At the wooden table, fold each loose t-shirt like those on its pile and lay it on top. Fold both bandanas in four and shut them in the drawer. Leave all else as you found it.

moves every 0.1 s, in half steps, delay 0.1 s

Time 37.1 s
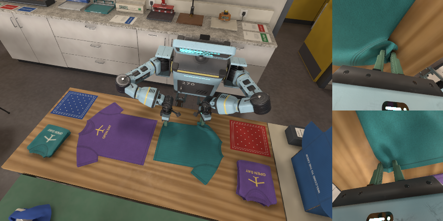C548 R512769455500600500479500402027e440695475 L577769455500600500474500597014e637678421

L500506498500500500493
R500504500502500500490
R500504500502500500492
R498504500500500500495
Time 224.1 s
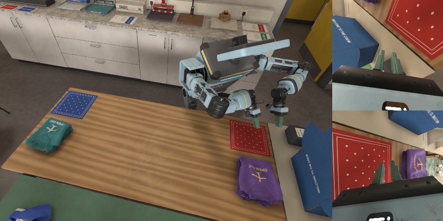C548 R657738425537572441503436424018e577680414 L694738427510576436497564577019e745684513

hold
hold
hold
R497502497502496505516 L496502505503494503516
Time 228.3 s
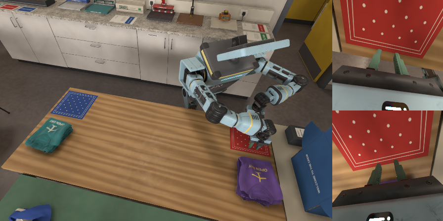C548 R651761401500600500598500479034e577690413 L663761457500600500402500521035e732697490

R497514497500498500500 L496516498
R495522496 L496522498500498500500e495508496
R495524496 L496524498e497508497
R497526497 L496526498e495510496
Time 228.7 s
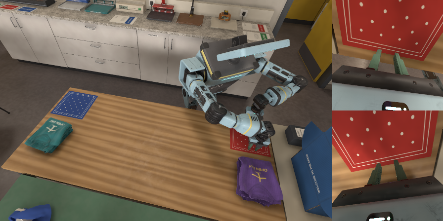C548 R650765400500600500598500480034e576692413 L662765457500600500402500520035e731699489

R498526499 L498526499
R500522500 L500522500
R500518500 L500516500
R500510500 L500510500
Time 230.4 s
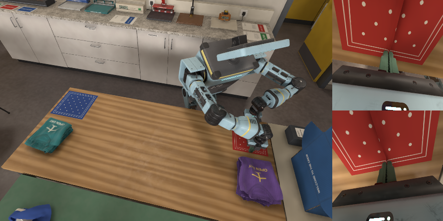C548 R650770400500600500598500480002e577695413 L662770457500600500402500520002e731701489

hold
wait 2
R499488497 L500488500
R499472497 L500472500
R501458498 L497458501
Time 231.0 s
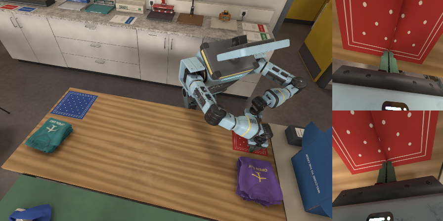C548 R650767400500600500598500480002e576694413 L662767457500600500402500520002e731700489

R500452500 L497452501
R498446499 L498448499
R498444499e496464498 L498444499
R501440498500496500500 L496440500500496500500
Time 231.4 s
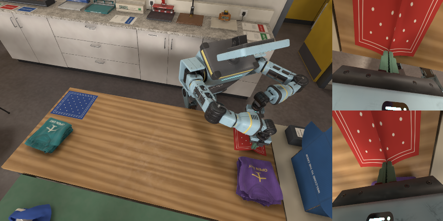C548 R650755400500600500598500480002e575687413 L661755457500600500402500520002e731694489

R502442496499494502500 L491442501501494498500
R504448495500490500500 L483450499503490499500e489466485
R508458492500484500500 L477458497502486501500
R510468491500480500500 L470466494500480500500
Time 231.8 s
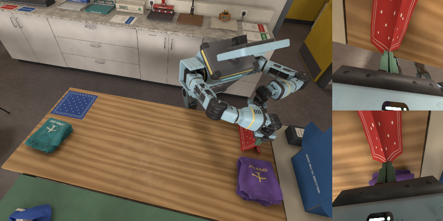C548 R651744398500600500599500488002e576682413 L658744457500600500401500512002e729687486

R515474491502476501500 L464474494500474500500
R516478492500474500500 L460478492500474500500
R515480491500472500500 L461480490500474500500
R514480493500474500500 L461482488499474502500
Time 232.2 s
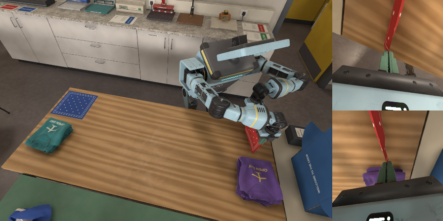C548 R654738396500600500600500508002e579680415 L649738455500600500400500493002e722684479

R515482495500476500500 L463482489499474502500
R514484497498476499500 L466482488500476500500
R512484498498478499500 L468484489500478500500
R510484497500480500500 L470486488500480500500
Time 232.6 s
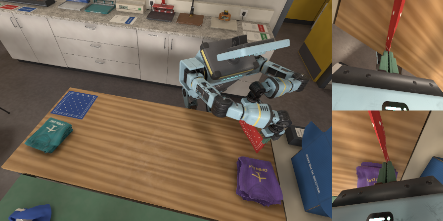C548 R657735396500600500597500526002e583679416 L642735452500600500403500474002e716681474

R509486499500482500500e515486506 L474488489500482500500
R508488501500484500500 L479488489499484502500e479482489
R506490500500486500500 L482490492499488502500e486486492
L489494495500492500500
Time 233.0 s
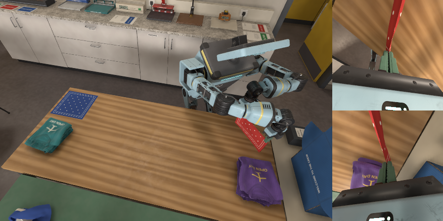C548 R659732396500600500593500537002e585677417 L637732450500600500407500463002e711678471

hold
hold
R502502501
hold
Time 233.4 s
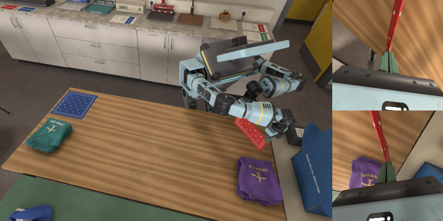C548 R659732396500600500593500538002e585677417 L636732450500600500408500461002e710678471

hold
hold
hold
hold
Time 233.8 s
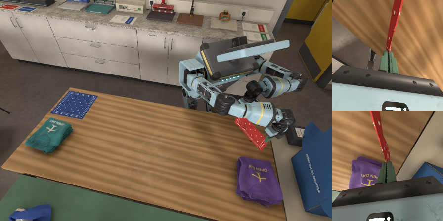C548 R659732396500600500593500538002e585678417 L636732450500600500408500462002e710678471

hold
hold
hold
hold
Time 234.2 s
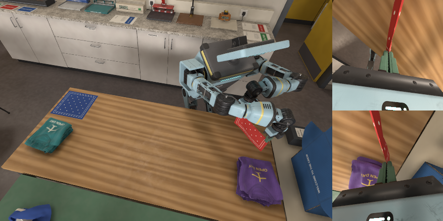C548 R659732396500600500593500538002e585678417 L636732450500600500408500462002e710678471

hold
hold
hold
hold
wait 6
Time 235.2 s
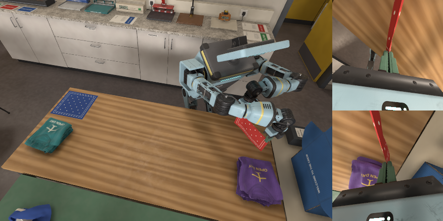C548 R659732396500600500593500538002e585678417 L636732450500600500408500462002e710678471

hold
hold
hold
hold
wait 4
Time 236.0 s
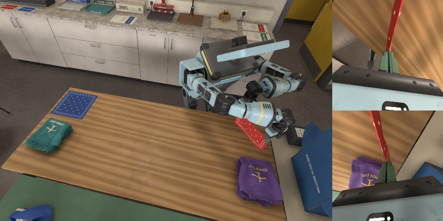C548 R659732396500600500593500538002e585678417 L636732450500600500408500462002e710678471

hold
hold
hold
hold
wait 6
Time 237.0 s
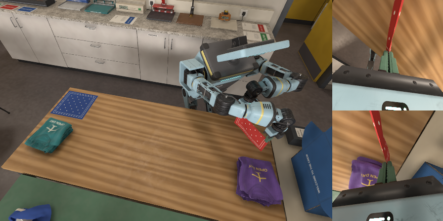C548 R659732396500600500593500538002e585678417 L636732450500600500408500462002e710678471

hold
hold
B499498499
B498495498
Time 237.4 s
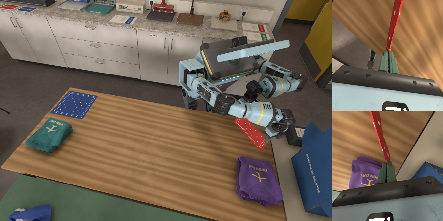C548 R659732396500600500593500538002e585678417 L636732450500600500408500462002e710678470

B497493497
B496492495
B495490494
B494487493
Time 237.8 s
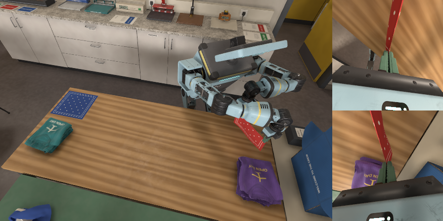C548 R654732395500600500593500537002e579678418 L632732449500600500407500463002e705678469

B493485493
B493484492
B492482490
R500500500 B490480489
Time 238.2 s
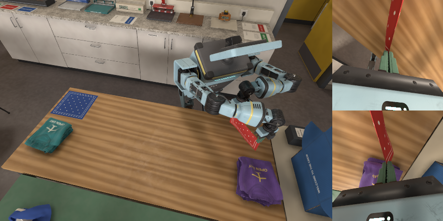C548 R643732394500600500594500535002e568678419 L622732449500600500406500465002e696678467

B489478489
B489476488
B488474486
B487473486
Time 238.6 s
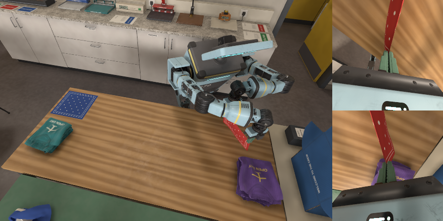C548 R627732393500600500595500531002e552677421 L608732449500600500405500468002e681678464

B487472485
B486470484
B485469483
B484468483
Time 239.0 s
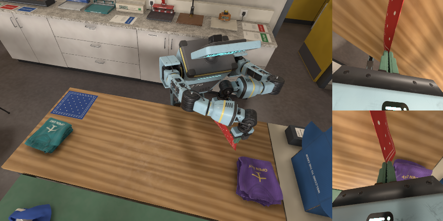C548 R606732393500600500596500527002e532678424 L590732449500600500404500473002e664678461

B484466483
B483465482
B483464481
B482463481
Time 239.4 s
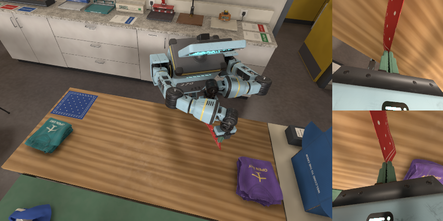C548 R582732394500600500598500521002e510678429 L569732451500600500402500478002e643678459

B482462480
B482462480
B482462480
B481462480
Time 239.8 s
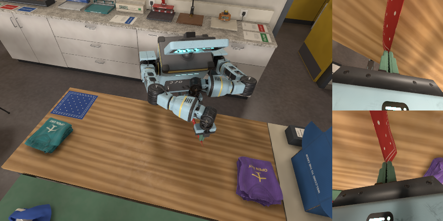C548 R554732397500600500599500515002e485678436 L545732455500600500401500484002e619678458

B481461479
B481461479
B481460479
B481460480
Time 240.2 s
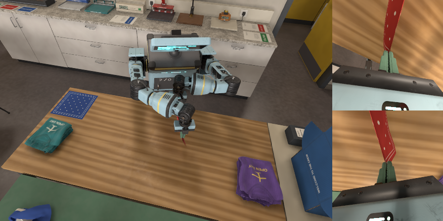C548 R527732402500600500600500509002e459678446 L521732460500600500400500491002e595678458

B481461480
B481461479
B481461479
B482462480
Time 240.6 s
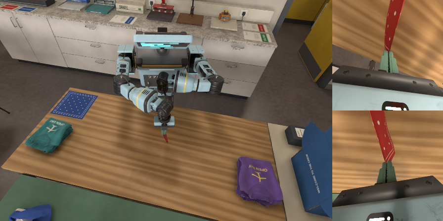C548 R499732408500600500600500503002e435678456 L497732467500600500400500497002e571678460

B482463481
R498502498500500502500 B482463480
B483463481
B483464482
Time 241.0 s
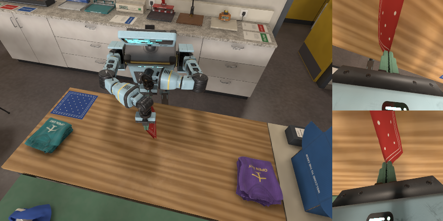C548 R473732416500600500600500497002e412677468 L475732474500600500400500503002e549678463

B483466482
B484467482
B485468483
B485470484
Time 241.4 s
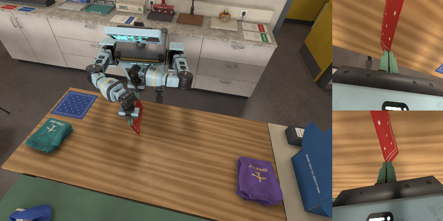C548 R450732424500600500600500491002e393677479 L455732483500600500400500508002e528678467

B486471485
B487472486
B488474486
B488476487
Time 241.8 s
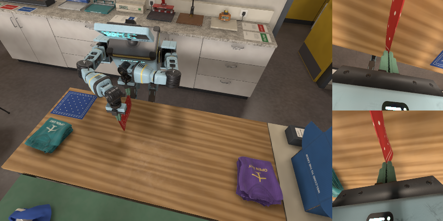C548 R432732432500600500599500487002e377677489 L439732490500600500401500513002e512678471

B489477488
R502500500 B490479489
B491481490
B492483491
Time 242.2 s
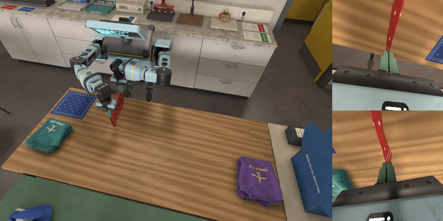C548 R417732439500600500599500483002e365678498 L427732497500600500401500517002e499678475

B493484492
B494486493
B495489494
B496491495
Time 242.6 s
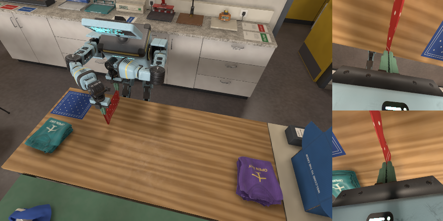C548 R408732444500600500598500481002e358678503 L419732501500600500402500519002e491678478

B497493496
B497495497
B498497499
hold
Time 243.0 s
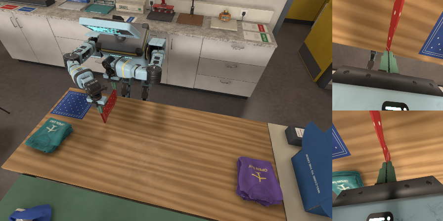C548 R404732446500600500598500480002e355678506 L415732503500600500402500520002e488678479

hold
hold
hold
hold
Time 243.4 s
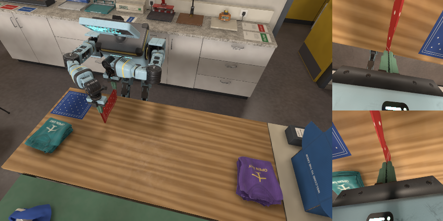C548 R404732446500600500598500480002e355678506 L415732503500600500402500520002e488678479

hold
R510504500500500498500 L510504500500500498500
R521508502 L523508501
R529510502500500498500 L531510502500500498500
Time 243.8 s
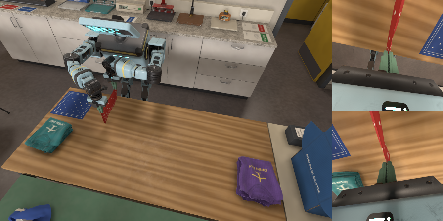C548 R406733446501600500598499480002e356678505 L418733504501600500402501520002e490679479

R533510503499500496500 L535512501499500496500
R535512503499500496500 L537514502499502494500
R535516503499500494500 L537516502499502494500
R531522504497500495500 L531520504499500494500
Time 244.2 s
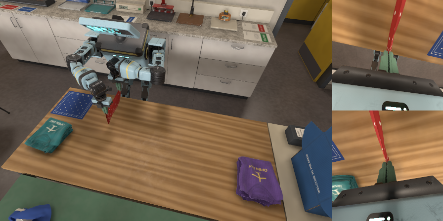C548 R414735447504600500598496480002e360681505 L426736504504600499402504521002e496680479

R519528504496502493500 L519526504498500492500
R499534504498502490500 L499534504498500490500
R478538505499500488500e456520505 L481538506498500488500
R466536505497500486500 L465536507498500488500
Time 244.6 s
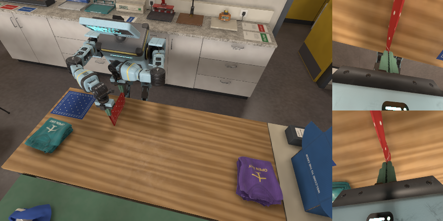C548 R414743448511599498597489480002e355685505 L426743505511599498403511520002e492683478

R459534509497500486500 L459532509498500488500
R457534509497500486500 L457534511497500486500
R457536509497500486500 L457536511497500486500
R459536509497500486500 L459536509498500488500
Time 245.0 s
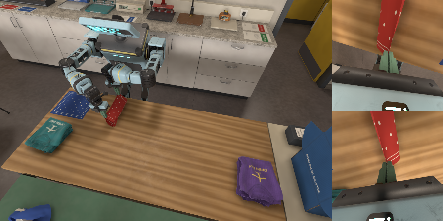C548 R405750450521598495596479480002e341691508 L417750507521598496404522520002e476686480

R461536508497500486500 L461536508498502488500
R463536508498500488500e455522520 L463536508498502488500
R465534507498500488500 L465534507498500488500e439512521
R467532507498500488500 L467532507498500488500
